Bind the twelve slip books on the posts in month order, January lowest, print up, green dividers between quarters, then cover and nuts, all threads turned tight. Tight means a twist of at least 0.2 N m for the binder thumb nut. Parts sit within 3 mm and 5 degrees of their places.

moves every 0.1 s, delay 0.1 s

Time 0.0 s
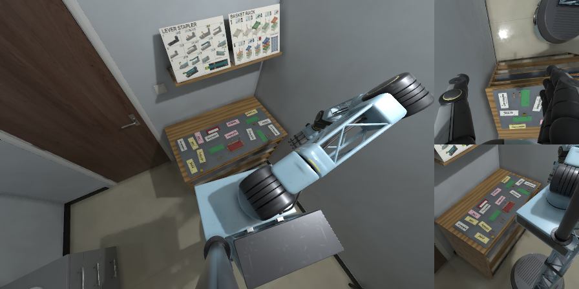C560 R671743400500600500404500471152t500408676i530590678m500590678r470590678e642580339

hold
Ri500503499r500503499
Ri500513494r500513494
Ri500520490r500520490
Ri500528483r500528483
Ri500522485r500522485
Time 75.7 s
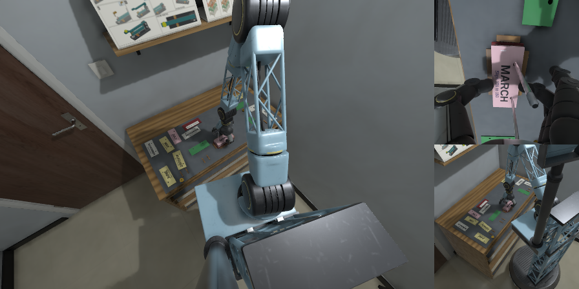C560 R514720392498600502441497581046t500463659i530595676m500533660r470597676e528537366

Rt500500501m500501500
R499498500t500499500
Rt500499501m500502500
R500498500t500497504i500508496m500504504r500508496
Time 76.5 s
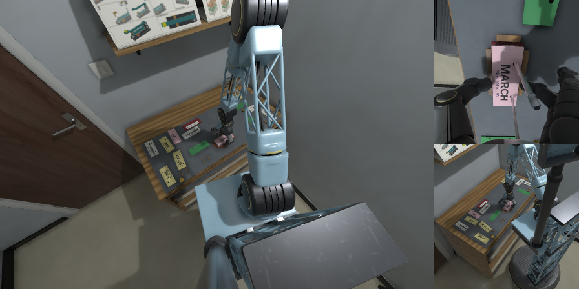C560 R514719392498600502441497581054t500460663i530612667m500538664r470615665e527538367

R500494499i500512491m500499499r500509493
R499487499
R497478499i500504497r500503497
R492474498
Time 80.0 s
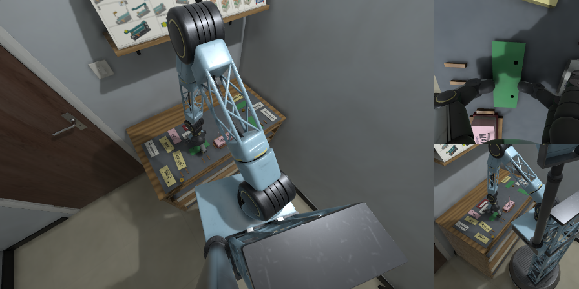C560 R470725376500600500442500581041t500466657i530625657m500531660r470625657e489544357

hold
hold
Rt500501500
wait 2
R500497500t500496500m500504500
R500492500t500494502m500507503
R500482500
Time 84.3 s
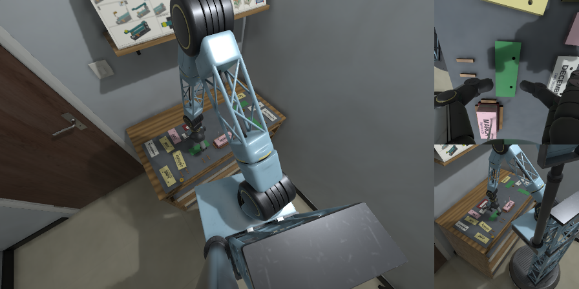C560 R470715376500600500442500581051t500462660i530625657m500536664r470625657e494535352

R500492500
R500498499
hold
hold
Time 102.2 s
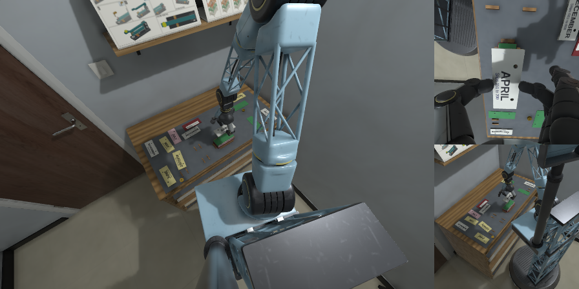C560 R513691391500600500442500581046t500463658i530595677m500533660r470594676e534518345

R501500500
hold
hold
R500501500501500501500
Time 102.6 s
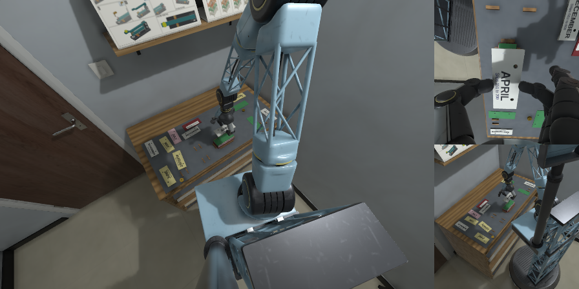C560 R514691391500600500442500581046t500463658i530595677m500533660r470594676e535518345

R500503500503499502500
R501505500
R501506499
R500507500
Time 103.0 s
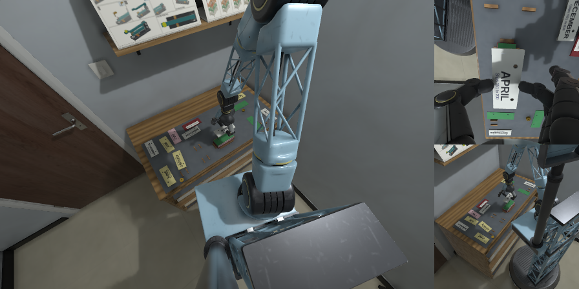C560 R514693391499600502441497581046t500463658i530595677m500533660r470594676e535519345

R500508500
R500509500
R499513500
R499524500
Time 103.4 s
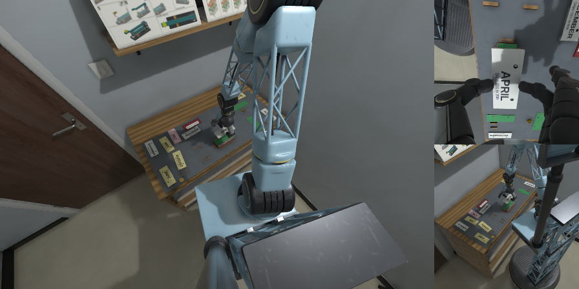C560 R514696391498600502441497581046t500463658i530595677m500533660r470594676e534521348

R500535500
R501540500
R501538500
R500528499
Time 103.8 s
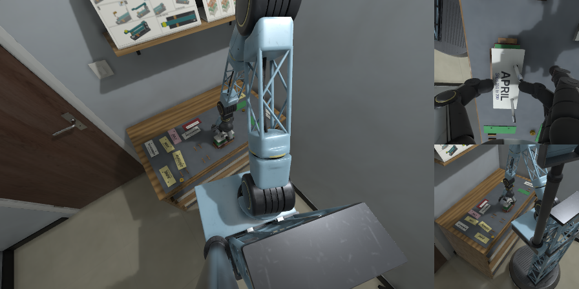C560 R514711391498600502441498581046t500463658i530595677m500533660r470594676e529530359

R500517500t500503499m500495499
R500506500t500501500m500498500
Rt500500501m500501500
Rt500499501
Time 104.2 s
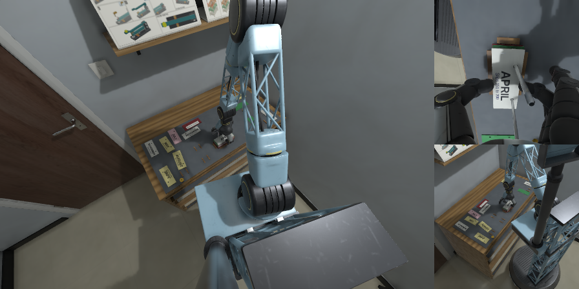C560 R514718391498600502441497581046t500463658i530595677m500533661r470594676e526536365

R500498500t500499502m500502500
Rt500497504i500511494m500504504r500511494
Rt500498502i500517491r500517491
Rt500499501i500522486r500520488
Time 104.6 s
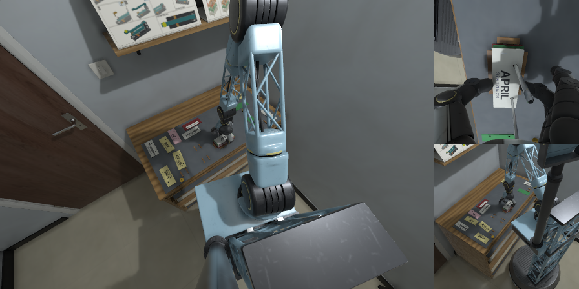C560 R514717391498600502441497581052t500461661i530600674m500536663r470600674e526536365

Ri500518487r500516489
R500499500r500514490
R500494500i500510492
R500488500t500499500i500508493r500506495
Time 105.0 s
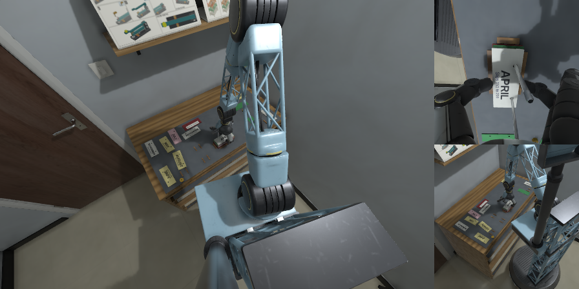C560 R514717391498600502441497581053t500461662i530618663m500538664r470621660e526536365

R497487499500502500500i500505496
R491491499500504500500i500502498
R477495499500509500500
R464498498499515500500
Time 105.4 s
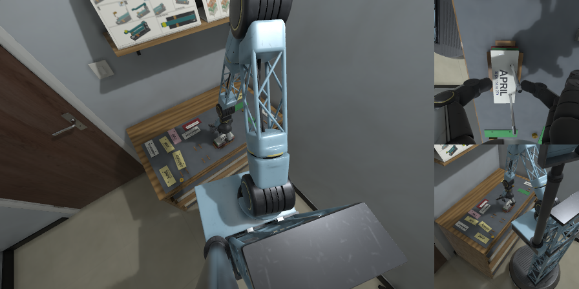C560 R511712391498600503445497583054t500460662i530623658m500538664r470624657e526532361

R453500497499520500500i500503497
R448501497500522499500
R446500496500523499500
R444499496500523500500
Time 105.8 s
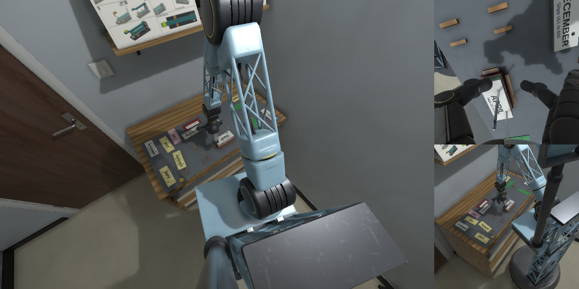C560 R491712390500600502472498596054t500460662i530622659m500538664r470624657e509533357

R444500496500524500500
R442500496500524500500
R440500496500525500500
R440500496500526501500
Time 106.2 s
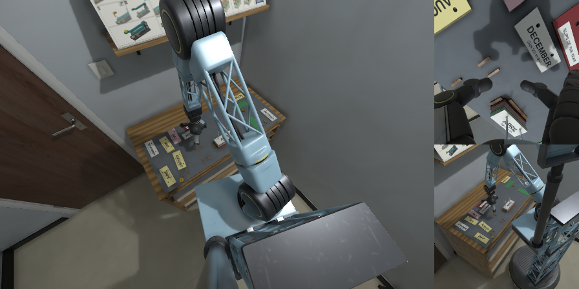C560 R466712388501600501509499600054t500460662i530622659m500538664r470624657e489536349

R439500496500526501500e459513478
R437500496500526500500e459515476
R435500496500527500500e458517473
R436500496500527501500e459519472
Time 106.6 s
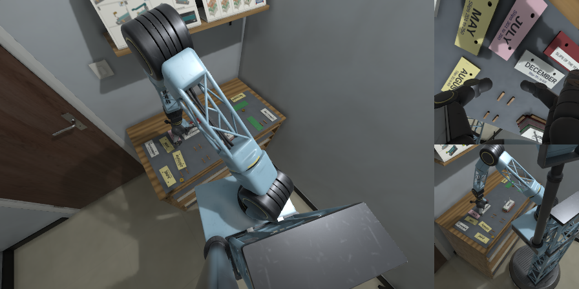C560 R440712386501600500547499588054t500460662i530622659m500538664r470624657e470542338

R439500496501526501500e462520473
R449500497501521501500e470518477
R462500498500516501500
R478500499500510501500
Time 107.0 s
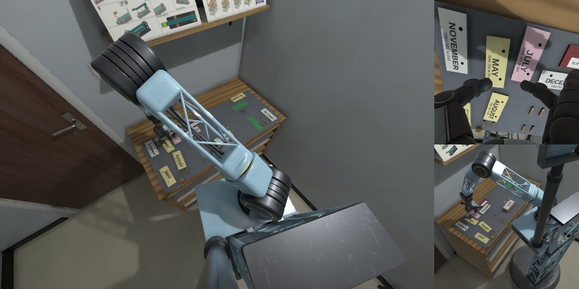C560 R416712384501600500574499567054t500460662i530622659m500538664r470624657e455550327

R490499500
hold
hold
hold
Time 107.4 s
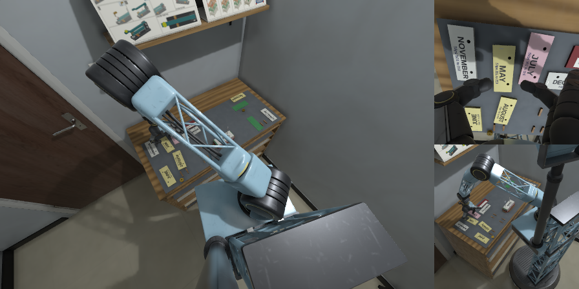C560 R411712384500600500578500562054t500460662i530622659m500538664r470624657e451552324

hold
hold
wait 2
R498515497
R497530494
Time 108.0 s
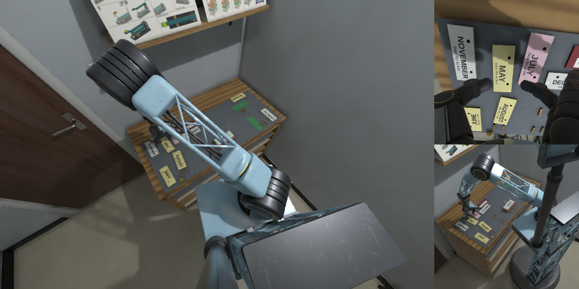C560 R411714384500600500578500562054t500460662i530622659m500538664r470624657e450554325

R497535494
R498527496
R499516498
R500508500t500502497i500502498m500498497
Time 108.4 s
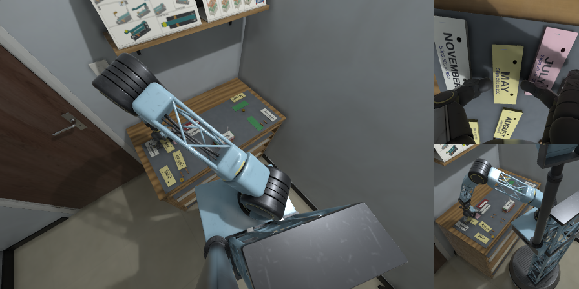C560 R410725382500600500578500562054t500460662i530622659m500538664r470624657e447561327

R500503500t500505496m500495496
R500503500t500505496m500495496
Ri500503497m500496498
R500501500t500501500m500501500
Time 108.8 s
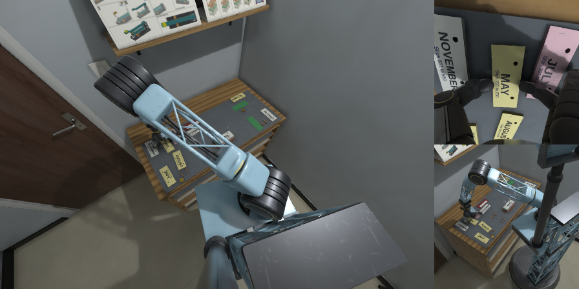C560 R410727382500600500578500562046t500464658i530621660m500534660r470624657e446562328

Rt500499504i500503497m500498500r500499501
Rt500501503i500499500m500496499r500493506
R500500500i500497503
R500496500t500503498i500496503m500494498r500492506
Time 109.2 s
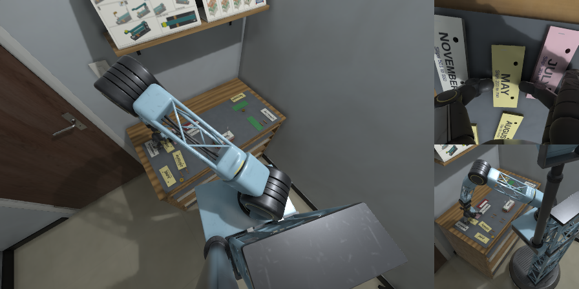C560 R410727382500600500578500562047t500463660i530618663m500533660r470621660e446562328

R501488500i500497502r500492506
R504472500500499500500t500504497i500497502r500492506
R509456501500496500500i500493505m500494498r500492505
R524447502500490500500i500492505r500492505
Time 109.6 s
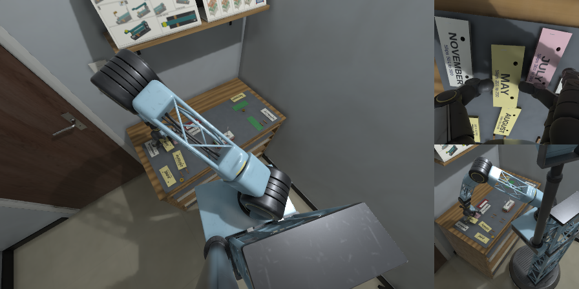C560 R411719382500600500577500563046t500463659i530614666m500533660r470612667e449558327

R539445504500485499500i500492505r500492505
R552447505500479499500i500493504r500492505
R560452506499475499500i500493504r500492504
R564466506499474499500
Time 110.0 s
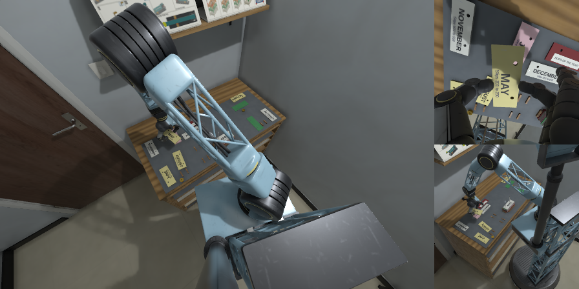C560 R428696384500600501559499581046t500463659i530605672m500533660r470602673e464538324

R567481506499473499500i500495503r500496502
R566493506499473499500i500496502r500496502
R564498506499473500500
R562500506499474500500
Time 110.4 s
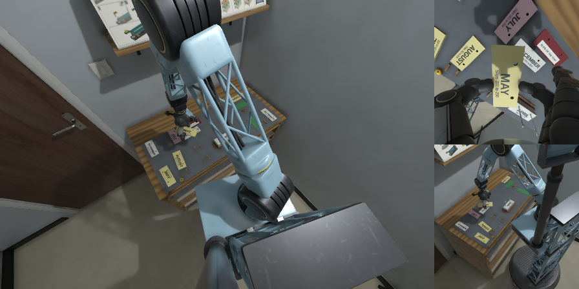C560 R456689386500600501522500597046t500463659i530599675m500533660r470596676e486525329

R560501505500476499500
R557502505500477499500i500498500
R554502505500478499500
R553501506499479499500i500498501
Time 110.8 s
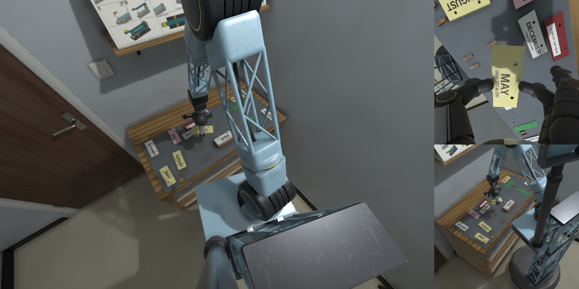C560 R481690389500600501486499599046t500463659i530596676m500533660r470595677e503520336

R553502504499479499500
R552502504500479500500
R548502504500480500500
R542501504500483500500
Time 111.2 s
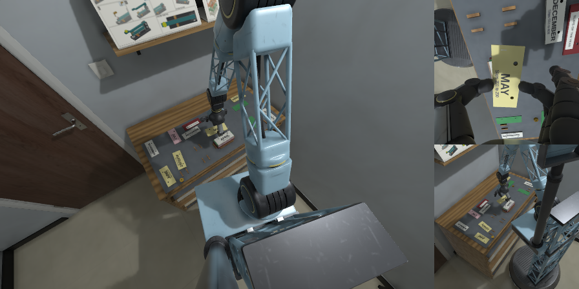C560 R504691391500600500456500590046t500463659i530595676m500533660r470595677e519518341

R530501503500488499500
R517500502500493499500
R506500500
R501500500
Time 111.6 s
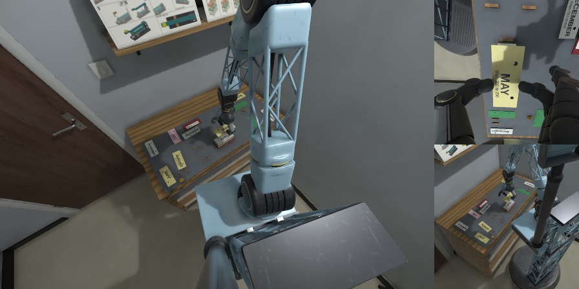C560 R515691392500600500442500581046t500463659i530595677m500533660r470595677e529518343

hold
R500500500500500500500
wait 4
R500501500
R500502501
R499504501
